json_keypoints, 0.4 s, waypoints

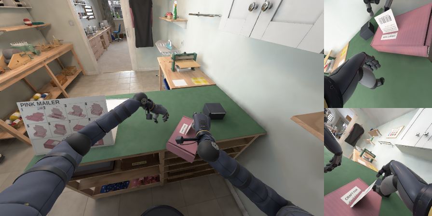R 518 -198 161, 66 -9 -74, 72 -16 67, 13, tips 14 27 124, 15 67 125, 6 44 74, -10 40 66, -21 39 60. L 594 -20 82, 7 2 -100, -27 96 0, 34, tips 15 -23 124, 21 -72 125, 4 -71 125, -12 -72 121, -27 -74 109. Base. Head -3 42. Camera 134 -4 605, 74 -4 -67, -5 -100 0
{"right": {"points": [438.1, -186.7, 249.8, 505.8, -194.9, 149.7, 529.9, -200.3, 172.0], "thumb": [14.1, 27.2, 124.1], "index": [15.2, 67.2, 125.5], "middle": [6.2, 43.9, 73.7], "ring": [-9.6, 40.3, 65.6], "little": [-21.5, 38.7, 59.9]}, "left": {"points": [585.9, -22.7, 201.5, 586.7, 5.9, 81.9, 601.0, -45.9, 81.7], "thumb": [14.6, -22.5, 124.2], "index": [20.7, -71.6, 125.2], "middle": [4.3, -71.0, 125.3], "ring": [-12.5, -72.0, 121.4], "little": [-27.1, -74.2, 109.5]}, "base": [0.0, 0.0, 0.000], "head": [-0.053, 0.731]}

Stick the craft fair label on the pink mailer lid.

{"right": {"points": [438.7, -187.1, 248.8, 506.8, -195.3, 149.0, 530.2, -200.6, 170.7], "thumb": [14.9, 28.0, 124.2], "index": [15.0, 67.1, 125.5], "middle": [6.1, 43.9, 73.9], "ring": [-9.6, 40.2, 64.8], "little": [-21.1, 38.6, 59.3]}, "left": {"points": [585.9, -22.7, 221.5, 587.6, 2.6, 101.9, 600.1, -42.6, 101.8], "thumb": [14.7, -25.9, 124.2], "index": [20.7, -68.6, 125.2], "middle": [4.3, -68.5, 125.3], "ring": [-12.5, -67.5, 121.4], "little": [-27.1, -69.9, 109.5]}, "base": [-0.1, 0.0, 0.000]}
